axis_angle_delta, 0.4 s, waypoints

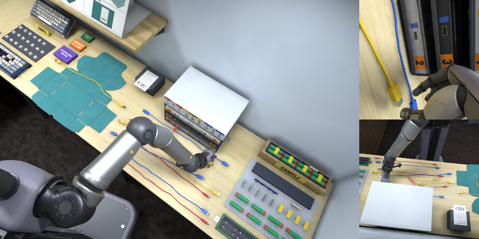R 464 -496 40, -4 -47 -88, 100 -7 -1, 13, tips 13 21 104, 13 57 106, 5 37 63, -9 34 55. Base. Camera 81 -431 1130, 44 12 -89, 36 -93 5

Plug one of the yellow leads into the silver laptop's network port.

position: 0.4 1.5 -1.8; rotation: -1.00 0.07 -0.01 5.8; thumb: 0.0 0.0 0.1; index: 0.0 0.0 0.0; middle: 0.0 0.0 -0.1; ring: 0.0 0.0 -0.1
